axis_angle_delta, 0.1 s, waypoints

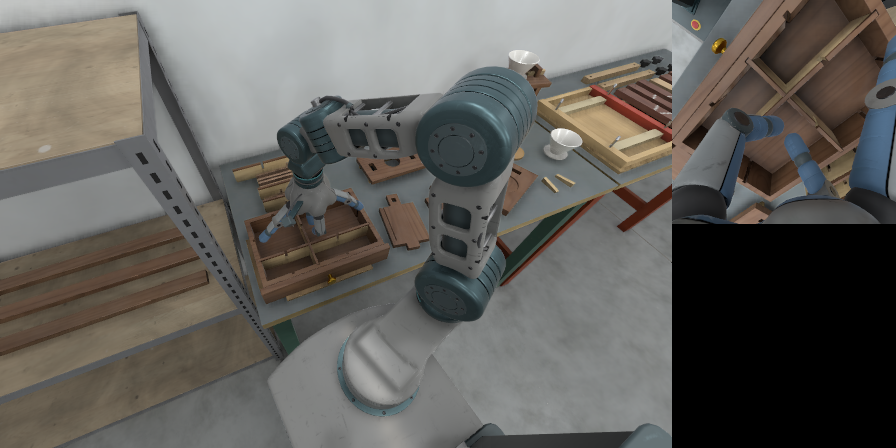R 400 -42 956, 1 -1 -100, 99 -13 1, 9, tips 0 -14 157, 123 0 139, 0 14 157, -121 0 140. Base. Head -30 54. Camera 2 126 1548, 51 -29 -81, -50 -86 0

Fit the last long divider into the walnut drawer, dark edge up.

position: 2.2 -0.2 -0.1; rotation: 0.89 0.17 -0.43 0.7; gripper: 1.1; thumb: 0.0 -0.1 0.0; index: 0.0 0.0 0.0; middle: 0.0 0.1 0.0; ring: 0.0 0.0 0.0
base: 0.0 0.0 0.0
